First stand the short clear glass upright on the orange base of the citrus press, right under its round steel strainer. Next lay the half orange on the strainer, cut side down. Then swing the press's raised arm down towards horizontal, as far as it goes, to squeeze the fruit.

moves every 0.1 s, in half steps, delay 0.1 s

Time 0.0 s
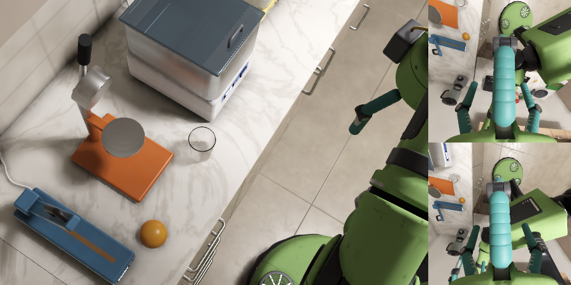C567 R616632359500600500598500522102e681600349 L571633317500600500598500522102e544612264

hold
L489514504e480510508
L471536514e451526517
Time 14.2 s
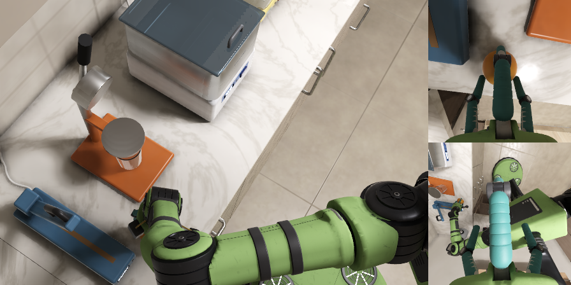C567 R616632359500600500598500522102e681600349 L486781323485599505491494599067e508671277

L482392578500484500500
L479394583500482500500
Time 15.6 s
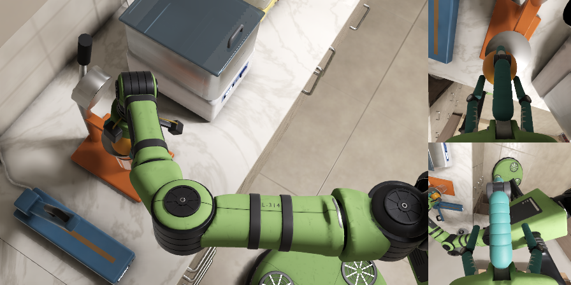C567 R616632359500600500598500522102e681600349 L474749361483599501468493594067e505674297

L492506512
L484512524
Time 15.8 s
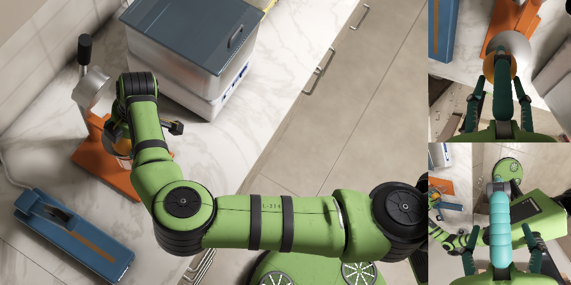C567 R616632359500600500598500522102e681600349 L473749361483599502468493594067e505674297

L479518530
L480520525
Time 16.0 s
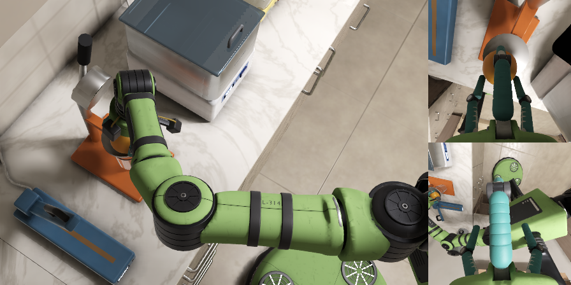C567 R616632359500600500598500522102e681600349 L472751364484599501468493594067e506674301

L487522516
L495522509
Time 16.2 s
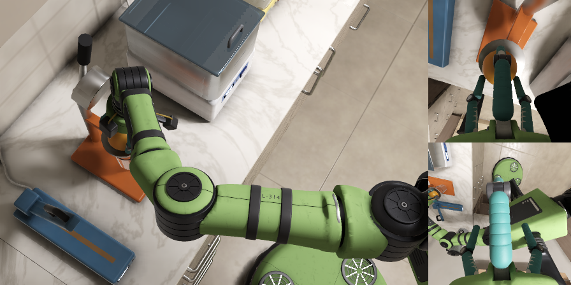C567 R616633359500600500598500522102e681600349 L470752366484599501468493594067e506675303

L499516503
hold
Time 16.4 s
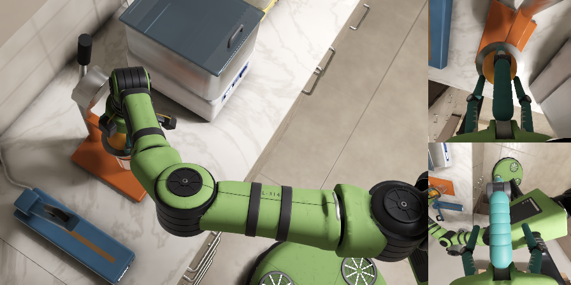C567 R616632359500600500598500522102e681600349 L470754366483599501468493594067e506676304

hold
hold
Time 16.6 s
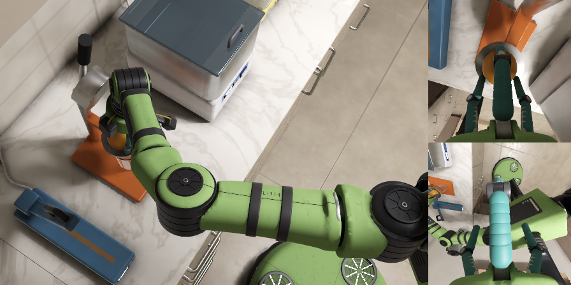C567 R616632359500600500598500522102e681600349 L470754366483599502468493594067e506676305

hold
L500502500500500500519
hold
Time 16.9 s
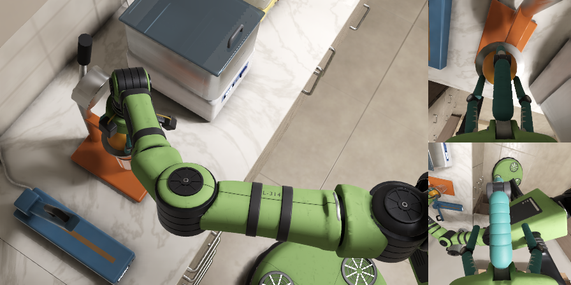C567 R616632359500600500598500522102e681600349 L470754366484599501468493594067e506676305

L500498500
L500490500
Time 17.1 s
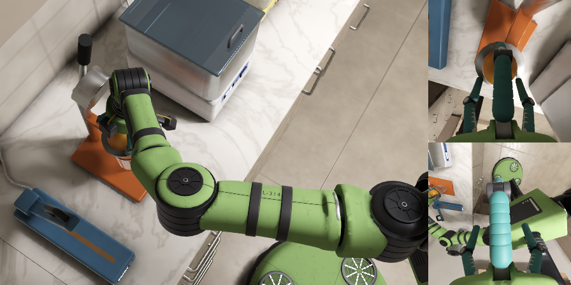C567 R616633359500600500598500522102e681600349 L470754366484599502468493594086e506676305

L505466496
L512438493
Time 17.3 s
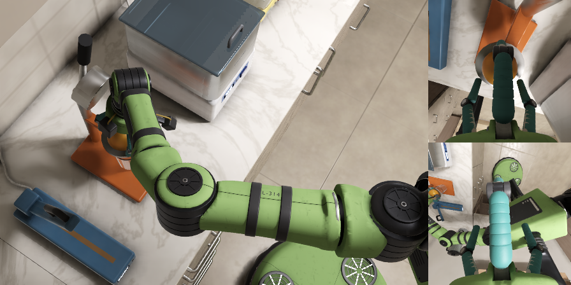C567 R616632359500600500598500522102e681600349 L470754366483599502468493594086e506676304

L529414482501496497500
L545404472503492492500
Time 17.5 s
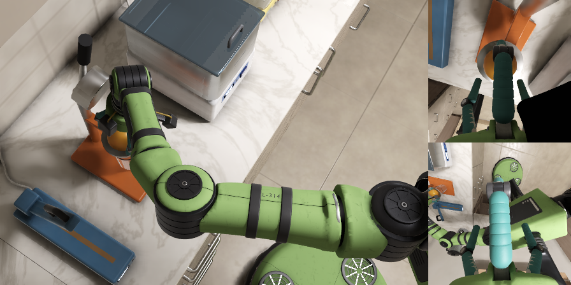C567 R616633359500600500598500522102e681600349 L471748366483599502468493594086e506674300

L550412469508484482500
L545426473511476472500
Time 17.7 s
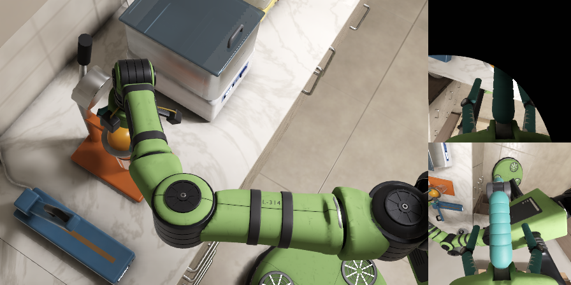C567 R616633359500600500598500522102e681600349 L475740363485599503465492593086e505672295

L536442482513470467500
L528452489514468464500
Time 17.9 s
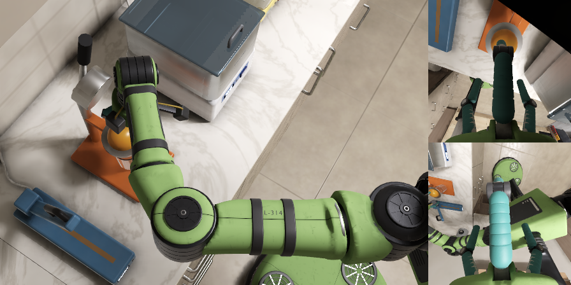C567 R616632359500600500598500522102e681600349 L479733361493600505458492590086e505671291

L523456493514468464500
L519456495514468464500
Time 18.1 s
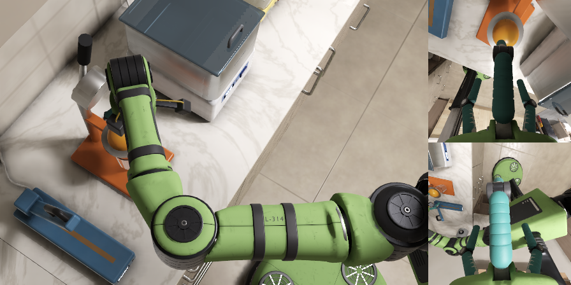C567 R616632359500600500598500522102e681600349 L481729360503600509449493586086e506670289

L519454493514468464500
L517454493514468464500
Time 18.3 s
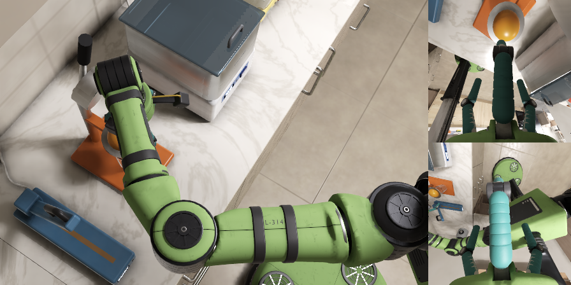C567 R616633359500600500598500522102e681600349 L483726360512598514440496580086e506670287

L516454492515468466500
L512454493515468466500
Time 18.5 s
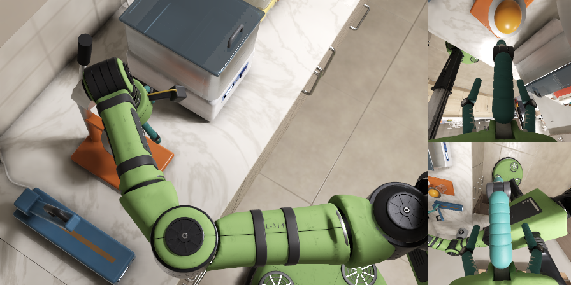C567 R616632359500600500598500522102e681600349 L484722359520596520433499574086e506669285

L510454494515470466500
L507454495516470464500
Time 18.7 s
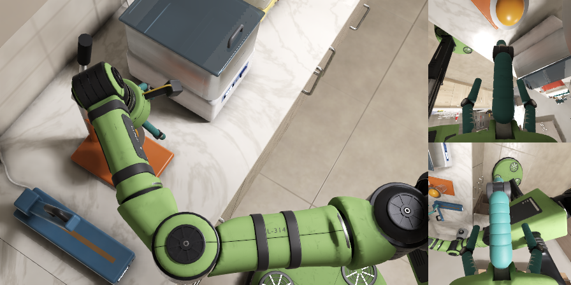C567 R616632359500600500598500522102e681600349 L486718358527593526426503567086e506669283

L505454496516470466500
L502452495515468466500
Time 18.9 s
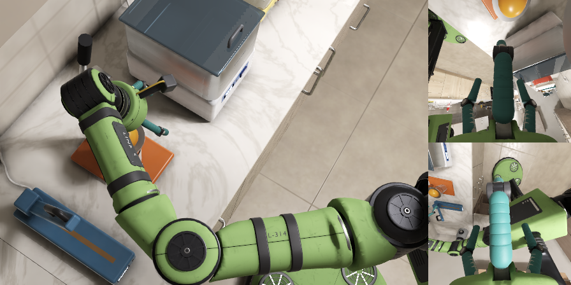C567 R616632359500600500598500522102e681600349 L486714358534588533421508561086e507669281

L499452496515468466500
L496450495515468466500
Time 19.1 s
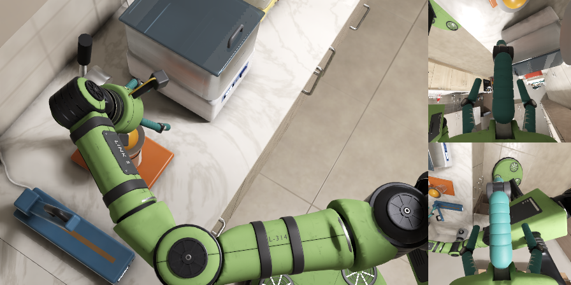C567 R616632359500600500598500522102e681600349 L486710357539583540416514553086e507669279

L490452497515468466500
L488450496515468466500
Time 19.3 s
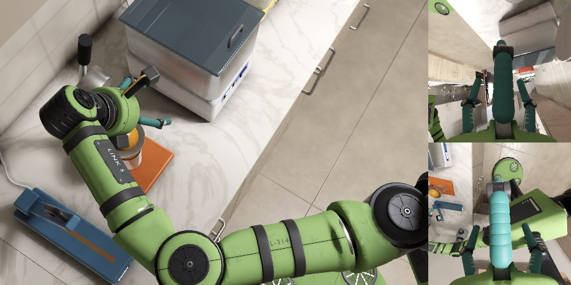C567 R616632359500600500598500522102e681600349 L486705357543577548413520546086e508669277

L482450498514468464500
L478448498516470466500
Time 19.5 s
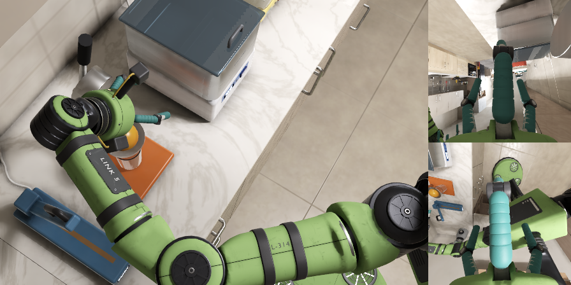C567 R616632359500600500598500522102e681600349 L485701357545570555412527538086e508669276

L471448498516470466500
L464448497515468466500
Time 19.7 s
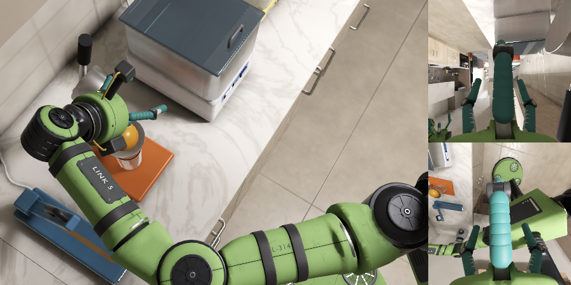C567 R616632359500600500598500522102e681600349 L483697357547562562412535532086e508669275

L456446498515468466500
L446444500515468466500
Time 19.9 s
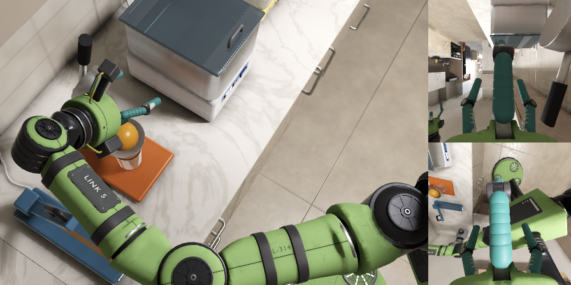C567 R616632359500600500598500522102e681600349 L480692356547555569413542525086e508669275

L434442502516470466500
L423444507515470466500
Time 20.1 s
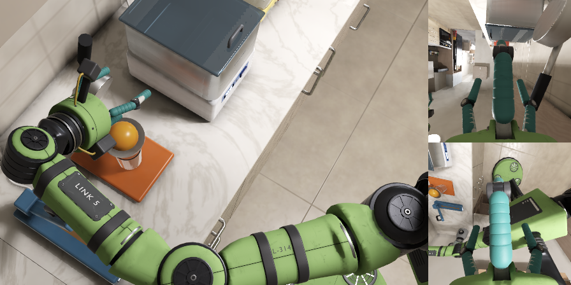C567 R616632359500600500598500522102e681600349 L475687356545547576416550519086e508668277

L419452519513472469500
L423460533511474474500
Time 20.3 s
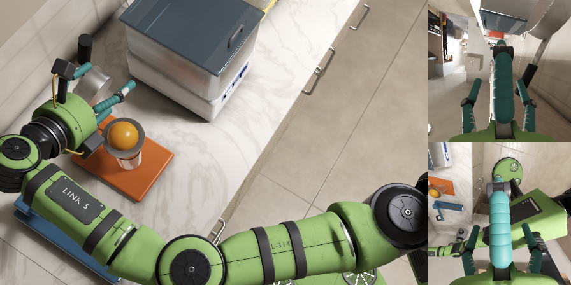C567 R616632359500600500598500522102e681600349 L468682356543539582420558514086e506668282

L446478554509480479500
L482500574
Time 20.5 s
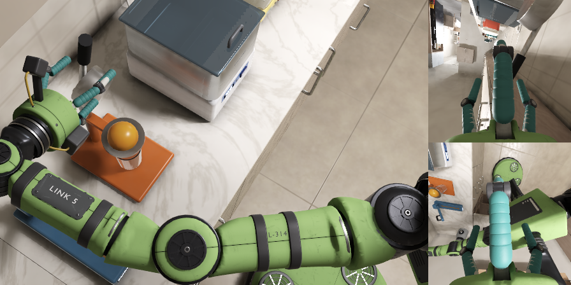C567 R616632359500600500598500522102e681600349 L462679359539533586424564511086e505668291

L511516582502494495500
L524522572
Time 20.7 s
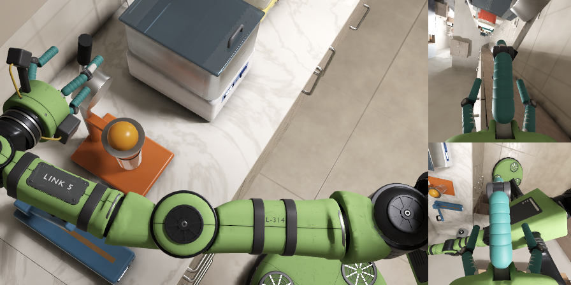C567 R616633359500600500598500522102e681600349 L460679366538530588426566509086e505668295

L518516546
L511510523
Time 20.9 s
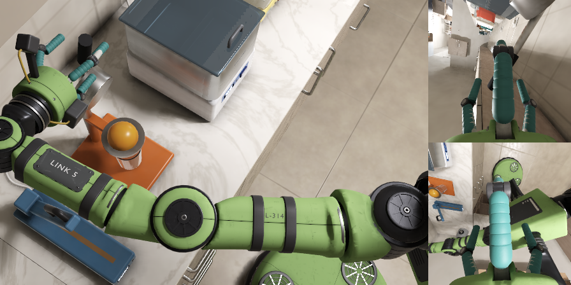C567 R616633359500600500598500522102e681600349 L463681372537530588426567509086e505669294

hold
hold
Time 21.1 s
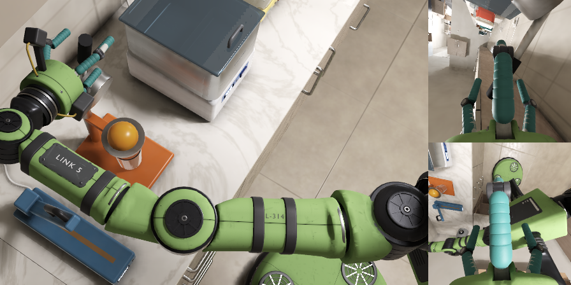C567 R616632359500600500598500522102e681600349 L464682374537530588426566509086e505669294

hold
L500500500
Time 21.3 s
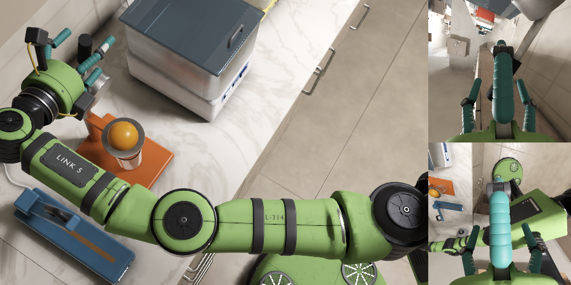C567 R616632359500600500598500522102e681600349 L463682374537530588426566509086e505669293

L500500500500500500460
L500500500500500500460
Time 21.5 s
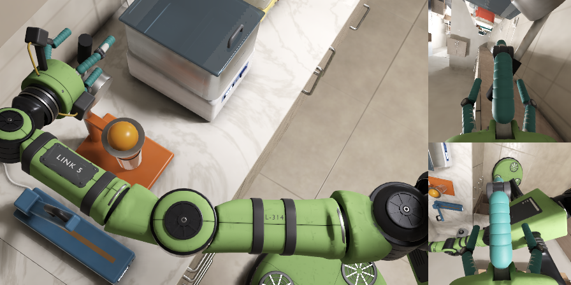C567 R616632359500600500598500522102e681600349 L463682374537530588426566509084e505669293

L500500500500500500460
L500500500500500500460
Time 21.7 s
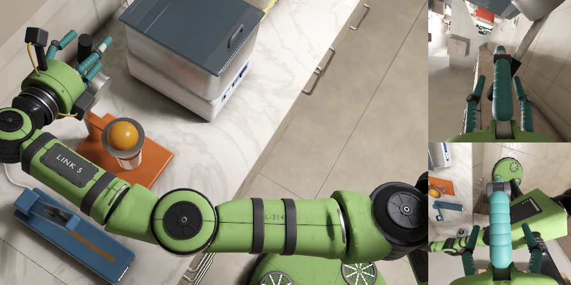C567 R616632359500600500598500522102e681600349 L463682374537530588426566509047e505669294

L500500500500500500460
L500500500500500500465
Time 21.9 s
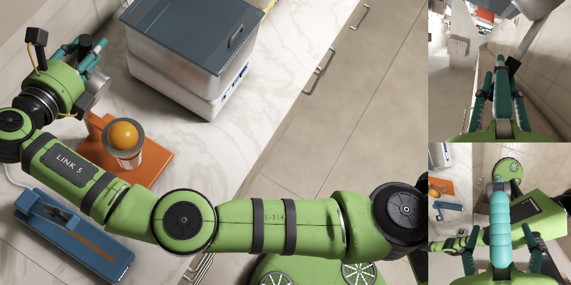C567 R616632359500600500598500522102e681600349 L464682374537530588426566509035e505669294

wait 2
L507504495504500505500
L524510484510500513500
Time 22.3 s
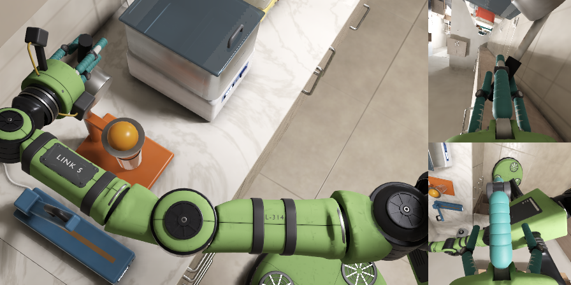C567 R616632359500600500598500522102e681600349 L464682374537530588426566509035e505669293

L543520472516500524500
L560532461520500533500
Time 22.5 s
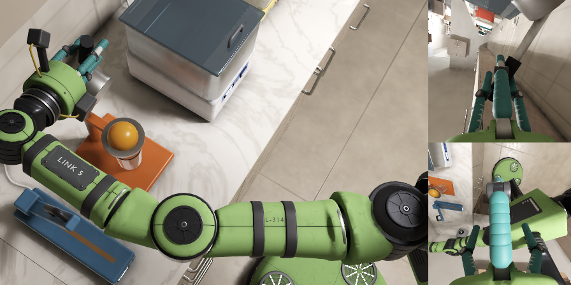C567 R616633359500600500598500522102e681600349 L466682373536529589423563510035e506669284

L569542456524500538500
L571550452524500540500
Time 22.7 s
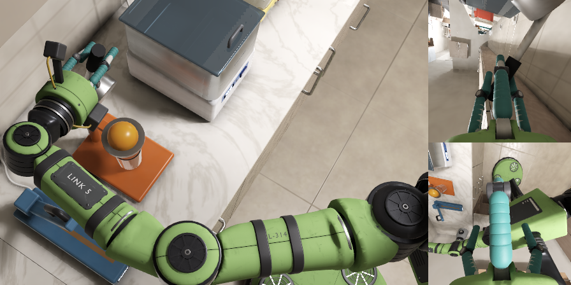C567 R616632358500600500598500522102e681600349 L471685369533526591418555514035e509668273

L569556456524502540500
L565562457523502541500
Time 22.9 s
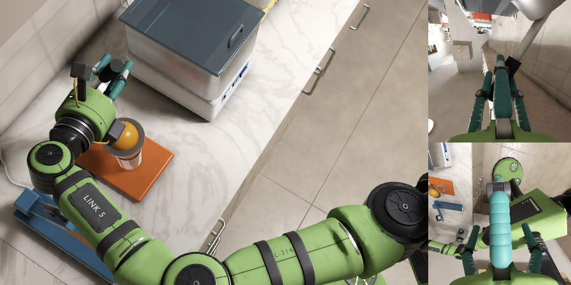C567 R616632359500600500598500522102e681600349 L477689365529523593412544517035e512667264

L559566459523502541500
Re502500499 L556572463523502541500e537540440
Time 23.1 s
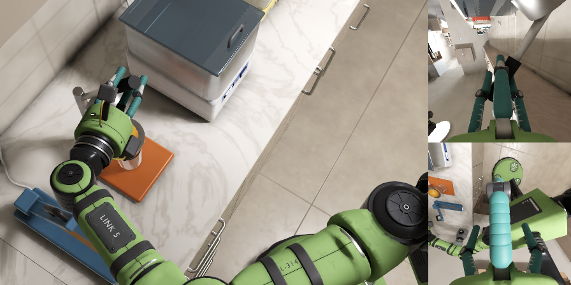C567 R616632359500600500598500522102e681600349 L483694362527519594407532520035e516669258

L551576465523502541500
L547580466523500541500
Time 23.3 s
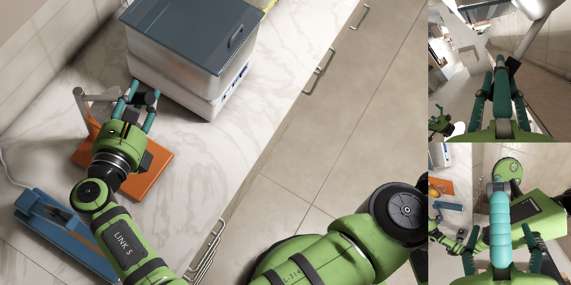C567 R616632359500600500598500522102e681600349 L488700359525515596404519522034e519673253

L541584469523500541500
L536588473523500541500
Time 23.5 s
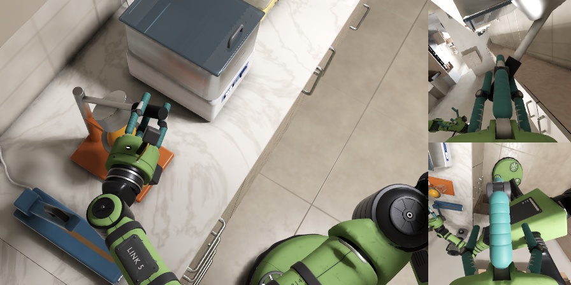C567 R616632359500600500598500522102e681600349 L492707356524511597403506523034e521679250

L531592475523500541500
L526594479523500541500
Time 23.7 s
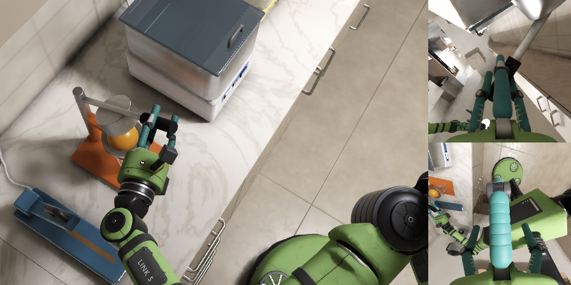C567 R616632359500600500598500522102e681600349 L495714354523506597403492523034e524685248

L519592484522500539500
L512584487520500535500
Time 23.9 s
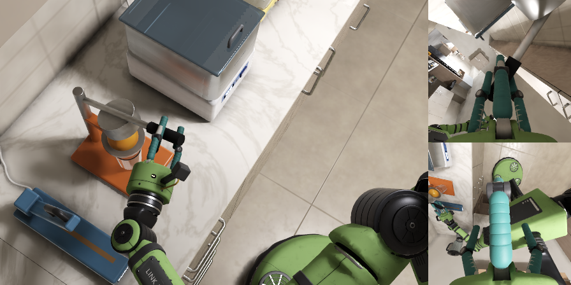C567 R616632359500600500598500522102e681600349 L498722352522502597405479522034e526693249

L508574488517500532500e545606517
L503566492515498526500e558614522
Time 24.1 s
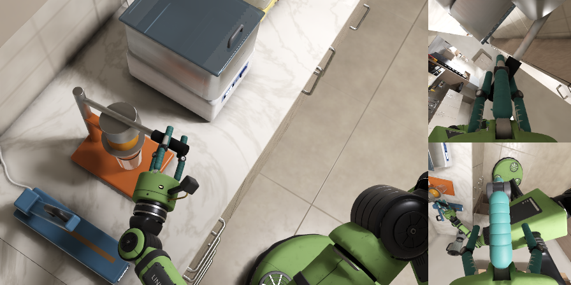C567 R616632359500600500598500522102e681600349 L499729351522498597407468521034e529700250

L502560493513498523500e560610528
L500548496512498519500e544580530
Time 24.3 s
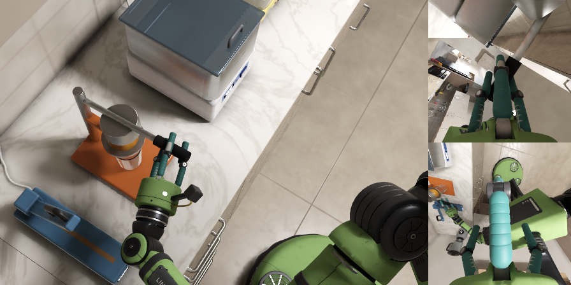C567 R616632359500600500598500522102e681600349 L500734351523495597410461519034e534710252

L499536496508498514500e529554525
L499528496506498510500e521536520
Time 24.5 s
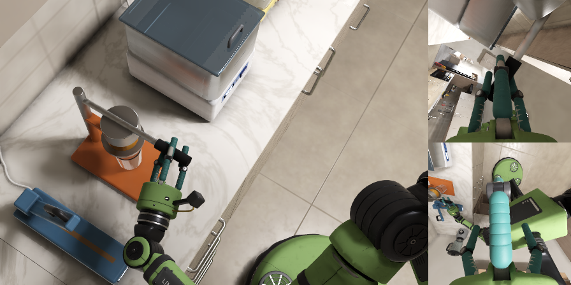C567 R616633359500600500598500522102e681600349 L500738351523493597412455518034e537716255

L499522496504498509500e515528516
L499520496
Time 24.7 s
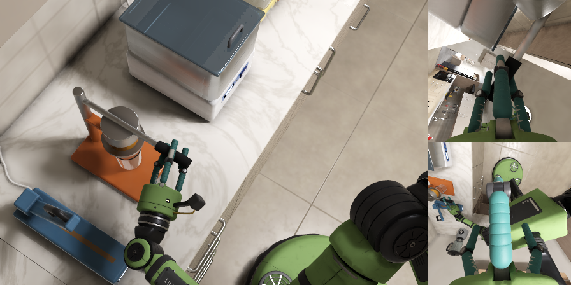C567 R616632359500600500598500522102e681600349 L500740351523492597413453517034e538718256

hold
hold
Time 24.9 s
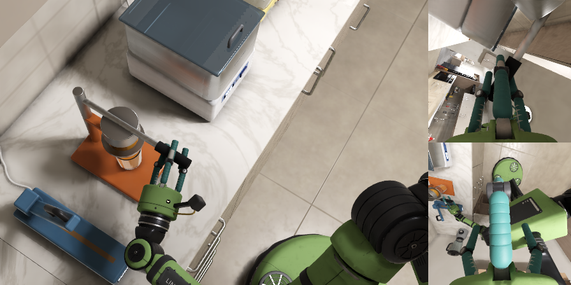C567 R617632359500600500598500522102e681600349 L500740351523491597413453516034e538718257

hold
hold
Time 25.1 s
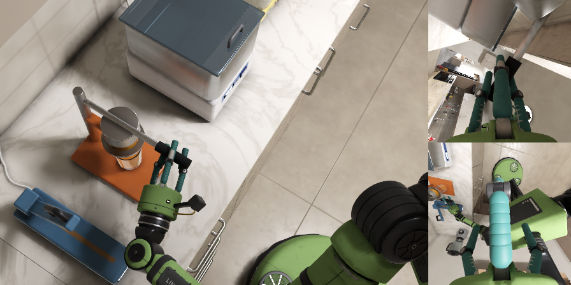C567 R617632359500600500598500522102e681600349 L500740351523491597414453516034e538719257

hold
L498502501500500500500
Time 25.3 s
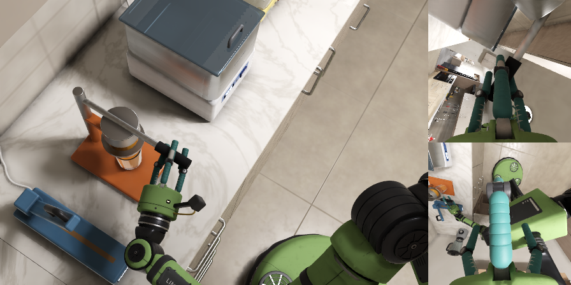C567 R617632359500600500598500522102e681600349 L500740351523491597414452516034e538719257

hold
hold
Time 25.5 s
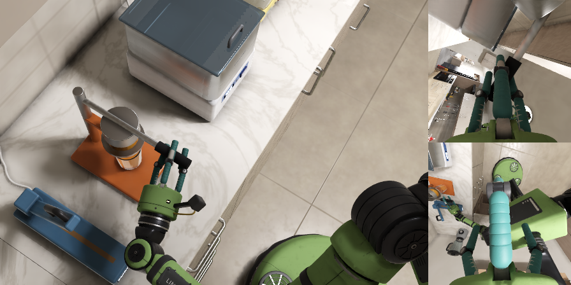C567 R617632359500600500598500522102e681600349 L500740351523492597413453516034e538718256

hold
hold
